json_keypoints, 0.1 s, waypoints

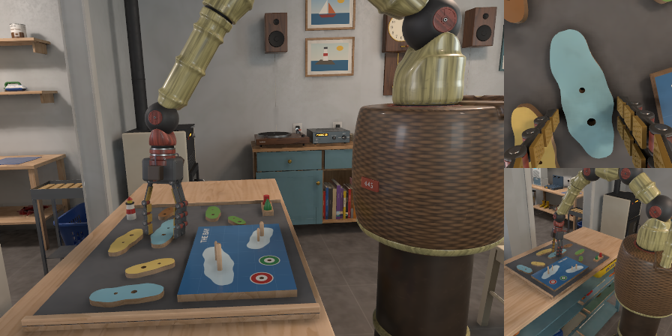R 679 -205 33, 8 10 -99, -80 60 0, 71. Base. Camera 789 678 368, -37 -91 -21, -92 38 -3
{"arm": {"points": [669.0, -217.1, 151.8, 715.0, -232.5, 33.0, 642.3, -177.4, 32.7]}, "base": [0.0, 0.0, 0.000]}

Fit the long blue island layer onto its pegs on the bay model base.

{"arm": {"points": [668.1, -218.3, 151.8, 705.6, -226.2, 32.9, 650.7, -184.5, 32.9]}, "base": [0.4, -0.3, 0.000]}
